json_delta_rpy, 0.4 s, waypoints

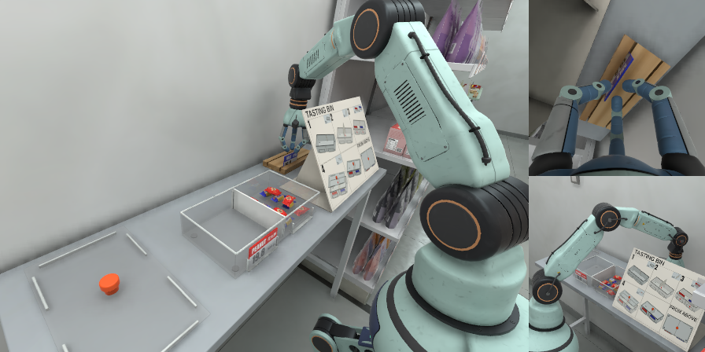R 441 -346 80, 0 1 -100, 99 -13 -1, 20, tips 0 -18 146, 15 9 147, -15 9 146. Base. Camera 104 464 413, 42 -78 -47, -85 -52 8

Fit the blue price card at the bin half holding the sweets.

{"arm": {"position": {"x": -0.3, "y": 3.9, "z": -14.4}, "index": {"index_x": 0.1, "index_y": 0.0, "index_z": 0.0}, "middle": {"middle_x": -0.1, "middle_y": 0.0, "middle_z": 0.0}}, "base": {"forward": 0.5, "left": -0.5, "turn_left": 0.0}}
